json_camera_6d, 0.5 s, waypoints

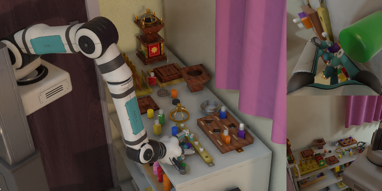R 160 196 1662, 68 5 73, -73 -6 69, 22, tips 0 -19 145, -21 7 88, -10 -14 112, -12 17 147, -39 -13 146. Base. Camera 1115, -8 -83 -55
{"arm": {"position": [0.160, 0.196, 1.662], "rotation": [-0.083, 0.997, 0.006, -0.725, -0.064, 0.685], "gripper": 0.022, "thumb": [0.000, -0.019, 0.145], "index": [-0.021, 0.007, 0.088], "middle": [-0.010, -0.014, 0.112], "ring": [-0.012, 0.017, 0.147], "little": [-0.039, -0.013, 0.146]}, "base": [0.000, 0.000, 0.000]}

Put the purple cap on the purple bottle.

{"arm": {"position": [0.160, 0.184, 1.653], "rotation": [-0.086, 0.996, 0.008, -0.721, -0.068, 0.689], "gripper": 0.007, "thumb": [0.000, -0.014, 0.144], "index": [-0.020, 0.007, 0.093], "middle": [-0.012, -0.016, 0.105], "ring": [-0.010, 0.011, 0.144], "little": [-0.039, -0.013, 0.146]}, "base": [0.000, 0.000, 0.000]}
